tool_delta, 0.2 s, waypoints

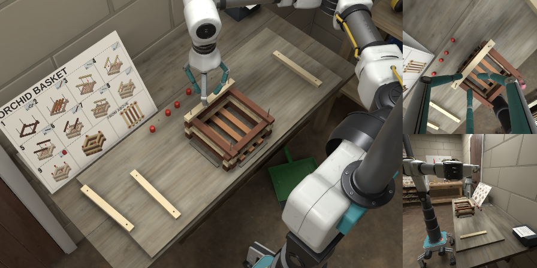R 3 1078 793, 3 100 -1, 82 -3 -57, 42, tips 0 -28 199, 24 14 199, -23 13 199. Base. Camera 1264, -1 85 52, 100 1 0

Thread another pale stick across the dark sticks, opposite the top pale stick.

R441502501501500467501t500500500i500500500m500500500 B500500500
